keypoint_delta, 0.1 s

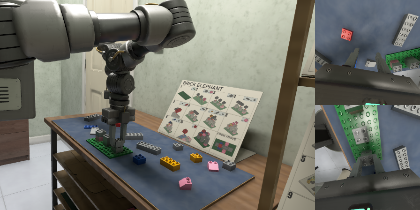R -122 290 745, -1 100 0, 74 1 67, 31. L -186 258 985, 0 100 0, 23 0 -97, 50. Base. Camera 1127, 2 19 98, 100 -8 0

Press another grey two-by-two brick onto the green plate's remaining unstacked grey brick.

R500503500524499520479499480 L500500500 B500500500
